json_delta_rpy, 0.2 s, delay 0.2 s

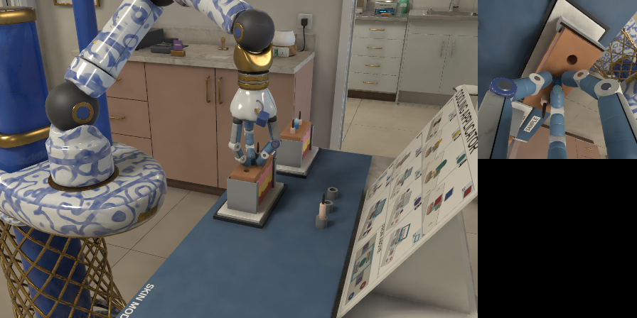R 449 135 116, 0 1 -100, -97 -25 0, 15, tips 0 -16 146, 13 7 146, -14 8 147. Base. Camera 895 -534 473, -53 74 -41, 81 58 0

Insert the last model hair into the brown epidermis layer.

{"arm": {"position": {"x": 0.0, "y": 0.1, "z": 0.4}, "grip": 0.15}}
